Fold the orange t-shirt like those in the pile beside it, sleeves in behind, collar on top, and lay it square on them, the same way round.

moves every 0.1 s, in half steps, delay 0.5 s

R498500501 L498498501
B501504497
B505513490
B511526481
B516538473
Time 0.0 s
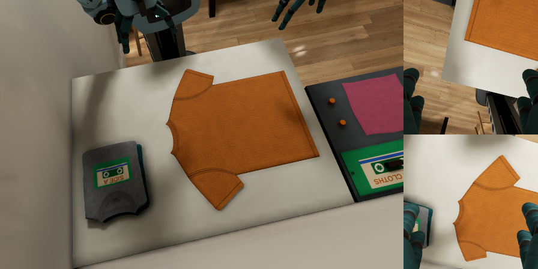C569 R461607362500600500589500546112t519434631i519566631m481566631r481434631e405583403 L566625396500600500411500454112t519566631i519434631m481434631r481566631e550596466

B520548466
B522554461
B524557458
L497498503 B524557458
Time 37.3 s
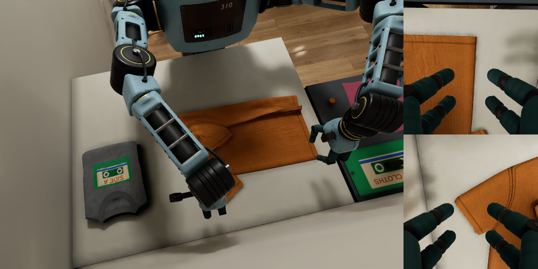C569 R500655268500600500478500598037t519474631i519526631m481526631r481473632e456603331 L581655301500600500522500402036t519526631i519474631m481474631r481526631e601595375

R509548506 L507548512
R507548506 L505548512
R505548505 L504546509
R505546503 L502546507
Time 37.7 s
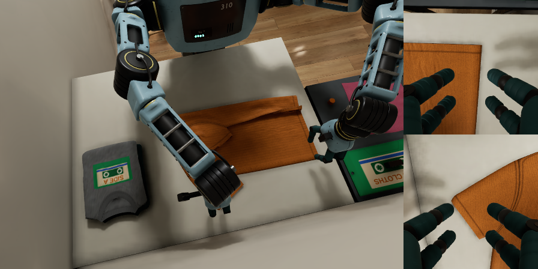C569 R503664268500600500478500598037t519474631i519526631m481526631r481473632e457606331 L583664304500600500522500402036t519526631i519474631m481474631r481526631e604597377

R503546505 L502546507e506528493
R501544502 L503544505e506530493
R499542504 L501540504
R497536503 L501536504
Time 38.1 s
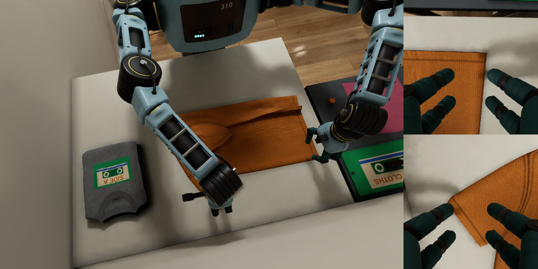C569 R505671269500600500478500598037t519474631i519526631m481526631r481473632e458610330 L585671305500600500522500402036t519526631i519474631m481474631r481526631e606600377

R497530503 L499530504
R497524503 L498522501
R498516501 L498516501
R500510502 L498510501
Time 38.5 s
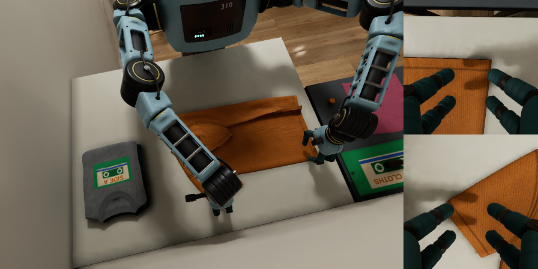C569 R506678269500600500478500598037t519474631i519526631m481526631r481473632e459613330 L585678306500600500521500402036t519526631i519474631m481474631r481526631e607604377

R499506504
hold
R497502503r500500499
hold
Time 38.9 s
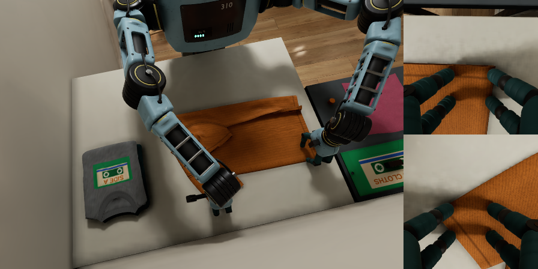C569 R506684269500600500478500598037t519474631i519526631m481526631r481473632e459616329 L585683306500600500522500402036t519526631i519474631m481474631r481526631e608607376

Rm500501500
hold
Rt500505500i500495500m500495500r500504500 L500502502t500495500i500505500m500505500r500495500
R497502503 L499502504
R497502505t500505500i500495500r500504500 L499502506t500495500m500505500r500495500
R496502507t500505500i500495500m500495500r500504500 L498502508t500495500i500505500m500505500r500495500
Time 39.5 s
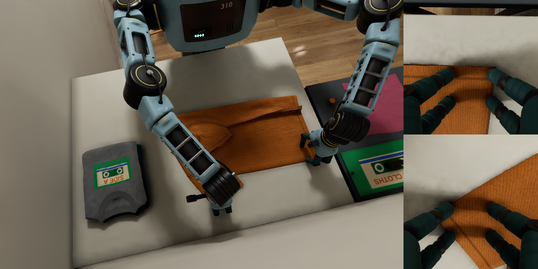C569 R506685269500600500478500598036t519474631i519526631m481526631r481474631e459617329 L585685306500600500521500402036t519526631i519474631m481474631r481526631e608607376

R498502510t500505500i500495500m500495500r500504500 L498502508t500495500m500505500r500495500
R498502510t500505500i500495500r500504500 L496502507t500495500i500504500m500505500r500495500
R498502510t500505500i500495500m500495500r500504500 L496502507t500495500i500504500m500505500r500495500
R496502509t500505500i500496500m500496500r500504500 L496502507t500495500i500504500m500505500r500495500
R496502509t500505500i500496500m500496500r500504500 L498502508t500495500i500504500m500504500r500495500
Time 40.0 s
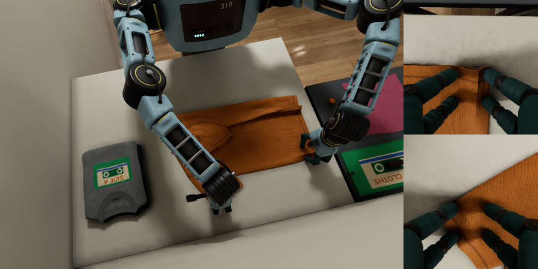C569 R506685270500600500478500598027t519479631i519522631m481522631r481477631e459617329 L585685307500600500522500402026t519521631i519478631m481478631r481521631e608607376

R496502507t500505500i500496500m500496500r500504500 L498502508t500495500i500504500m500504500r500495500
R498502508t500505500i500496501m500496501r500504501 L498502508t500495500i500504500m500504500r500495500
R498502510t500505500i500496501m500496501r500504501 L498502510t500495500i500504501m500504501r500495500
R498502510t500505500i500496500m500496500r500504500 Lt500494500i500498501m500504501r500494500
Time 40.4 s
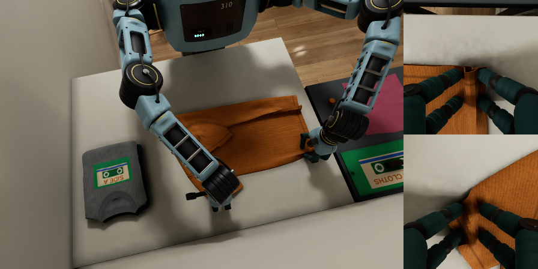C569 R505685271500600500478500598015t519485631i519517631m481516631r481482631e457616329 L585685308500600500521500402015t519515631i519483631m481484631r481516631e608607377

Rt500505500i500495500m500495500r500505500 L499502506t500494499m500505500r500494499
Rt500506500i500495500m500495500r500505500 Lt500494499i500497500m500506499r500494499
Rt500502499i500494500m500495500r500505500 L499504504t500495499m500506499r500493499
Ri500498499m500494499r500506499 Lm500502499
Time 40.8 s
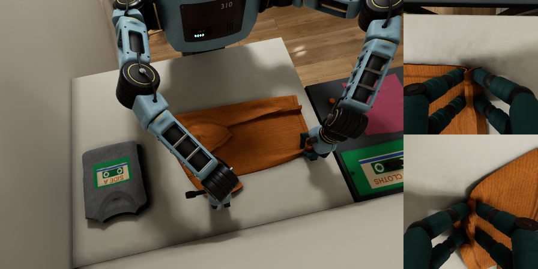C569 R505685272500600500478500598006t519490631i519513631m481512631r481486631e456615329 L585685309500600500521500402007t519509631i519486631m481487631r481511631e609607378

Rm500493499r500507499 Lt500494497i500509497m500510496r500489495
Rt500505498i500496498m500496498r500505498 Lt500483490i500527487m500527484r500473483
Rt500515493i500479490m500480489r500521489 Lt500474482i500540474m500540470r500461468
Rt500525485i500464477m500465475r500536476 Lt500472478i500542468m500543464r500457462
